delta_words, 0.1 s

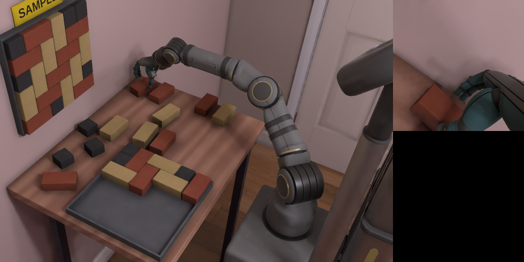R -116 895 1277, -10 99 9, -71 -14 69, 49, tips 13 8 105, 17 70 105, 3 70 105. Base. Camera 940, 5 66 75, 100 -7 0

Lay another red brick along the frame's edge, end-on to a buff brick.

R down 16 tipaway 0 close 1t500499500i500500500m500500500 B500500500
